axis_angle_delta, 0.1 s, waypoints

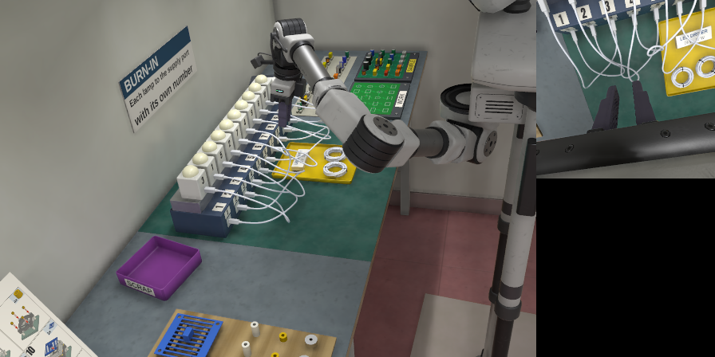R 674 41 266, 18 1 -98, 2 -100 0, 20. Base. Camera 209 1192 926, 35 -75 -56, -93 -34 -13

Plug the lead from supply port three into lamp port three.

position: -1.3 -1.3 0.8; rotation: 0.14 0.25 0.96 0.3
base: 0.0 0.0 0.0
